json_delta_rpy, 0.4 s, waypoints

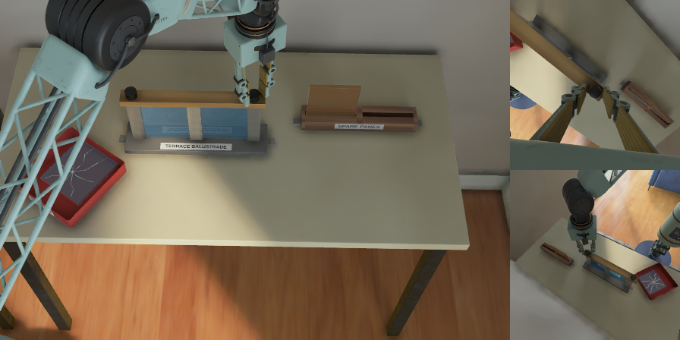R 764 -522 222, 0 0 -100, 55 -84 0, 43. Camera -313 -532 1614, 52 0 -85, 2 -100 1

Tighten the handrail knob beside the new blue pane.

{"arm": {"position": {"x": 0.0, "y": 0.0, "z": 5.5}, "rotation": {"roll": 0.0, "pitch": 0.0, "yaw": -0.6}}}
